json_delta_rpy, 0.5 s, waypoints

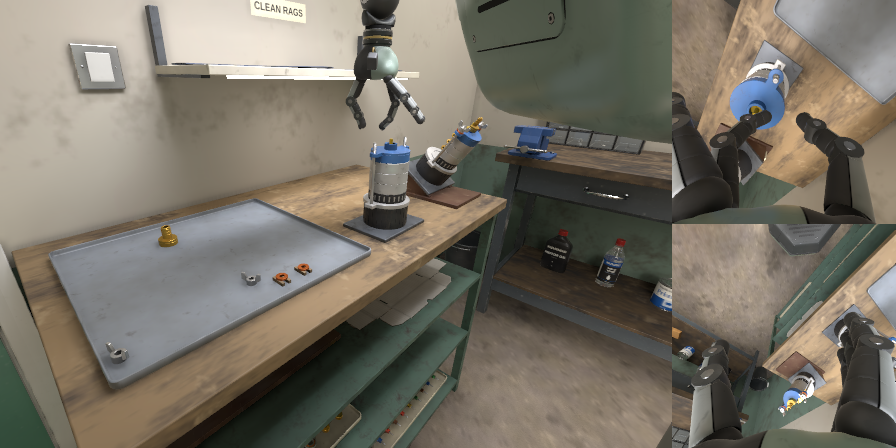R 449 -186 362, 0 0 -100, 0 100 0, 126, tips 0 -75 145, 23 74 147, 0 74 147, -23 74 147. L 613 125 254, -1 0 -100, 28 96 0, 28, tips 0 24 145, 23 -102 129, 0 -22 147, -23 -102 129. Base. Camera -153 219 343, 92 -2 -40, -2 -100 2

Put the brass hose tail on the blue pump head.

{"right": {"position": {"x": 0.1, "y": 1.9, "z": 0.2}, "rotation": {"roll": -0.1, "pitch": -0.1, "yaw": 0.0}}, "left": {"position": {"x": -47.8, "y": 122.8, "z": -30.8}, "rotation": {"roll": -0.2, "pitch": 0.0, "yaw": 0.0}, "grip": 0.39, "thumb": {"thumb_x": 0.0, "thumb_y": 10.6, "thumb_z": 0.0}, "index": {"index_x": 0.0, "index_y": 0.4, "index_z": 1.0}, "middle": {"middle_x": 0.0, "middle_y": -10.2, "middle_z": -0.9}, "ring": {"ring_x": 0.0, "ring_y": 0.1, "ring_z": 0.0}}}
